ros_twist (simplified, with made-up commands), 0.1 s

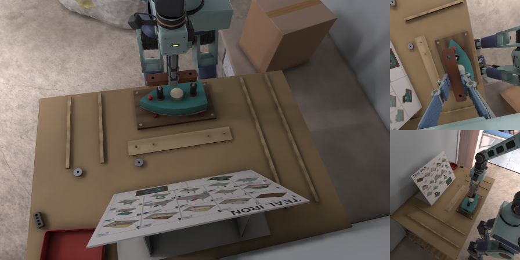R 336 -85 186, 1 0 -100, -100 1 -1, 29. Base. Camera 795 -154 747, -43 16 -89, 20 98 7

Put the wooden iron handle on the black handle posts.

twist: {linear: {x: -0.021, y: 0.021, z: -0.037}, angular: {x: 0.00, y: 0.00, z: 0.00}}
gripper: {position: 0.019}
cmd_vel: {linear: {x: 0.000, y: 0.000}, angular: {z: 0.00}}
